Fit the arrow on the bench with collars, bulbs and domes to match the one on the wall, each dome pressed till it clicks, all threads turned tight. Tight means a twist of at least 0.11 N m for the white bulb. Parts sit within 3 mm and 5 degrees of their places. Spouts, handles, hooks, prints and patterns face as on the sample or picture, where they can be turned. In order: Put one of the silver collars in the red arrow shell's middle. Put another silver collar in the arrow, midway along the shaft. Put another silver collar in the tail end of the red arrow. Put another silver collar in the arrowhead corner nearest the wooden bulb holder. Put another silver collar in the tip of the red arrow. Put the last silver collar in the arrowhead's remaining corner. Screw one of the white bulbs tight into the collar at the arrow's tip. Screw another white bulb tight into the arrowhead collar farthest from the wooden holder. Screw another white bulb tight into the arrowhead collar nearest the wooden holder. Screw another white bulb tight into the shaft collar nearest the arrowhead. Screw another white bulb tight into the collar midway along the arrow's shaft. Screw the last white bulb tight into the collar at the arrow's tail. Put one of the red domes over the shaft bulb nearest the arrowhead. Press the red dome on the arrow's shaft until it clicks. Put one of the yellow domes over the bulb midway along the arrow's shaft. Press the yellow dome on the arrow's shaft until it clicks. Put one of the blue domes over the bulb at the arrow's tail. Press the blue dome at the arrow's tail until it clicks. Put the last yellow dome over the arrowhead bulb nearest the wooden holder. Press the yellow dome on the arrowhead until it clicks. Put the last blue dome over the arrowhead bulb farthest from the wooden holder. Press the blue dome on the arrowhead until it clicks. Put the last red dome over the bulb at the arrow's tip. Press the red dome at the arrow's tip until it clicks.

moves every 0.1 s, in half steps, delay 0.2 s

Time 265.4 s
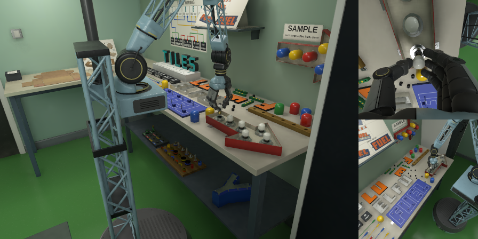C525 R553630576500600500405500469027t500475676i530520677m500526679r470519677e521457537

Ri500499500r500499500
R500502500m500494498
R501510498t500503499i500500499r500500499
R501518496i500501500m500495499r500501500
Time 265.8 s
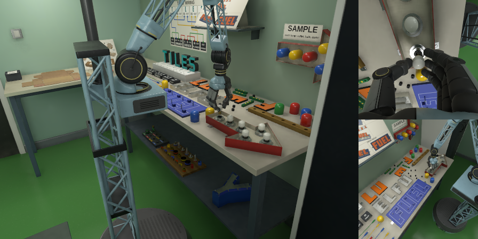C525 R553630576500600500405500470027t500475676i530520678m500525679r470520678e521457537

R501520498t500502500
R500518500t500503499m500494498
R498516499t500504499i500499500m500493498r500499500e508510515
R500514500m500494499e506508514
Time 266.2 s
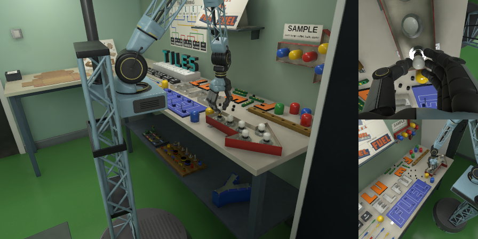C525 R553633576500600500405500470028t500474676i530521678m500525679r470520678e523459538

R500512500r500500499e506508510
R500508500500502500500t500504499i500501500m500495499r500501500e504506507
R500506500500514500500t500504499e499502510
R500506500500532500500m500496499
